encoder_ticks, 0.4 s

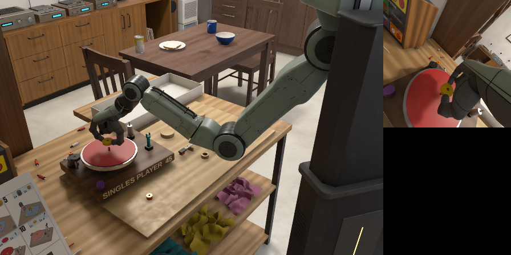R joints -56 29 91 -4 -83 6, 452 556 146, 0 0 -100, 65 76 0, 19, tips 23 30 129, 23 82 130, 8 54 76, -13 52 68. Torso joints 664. Base. Camera -682 571 869, 82 -23 -52, -27 -96 0
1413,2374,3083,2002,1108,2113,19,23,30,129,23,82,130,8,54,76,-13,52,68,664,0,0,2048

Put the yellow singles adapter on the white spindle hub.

1416,2369,3075,2008,1122,2107,4,23,36,127,24,76,129,8,53,76,-13,51,68,664,0,0,2048
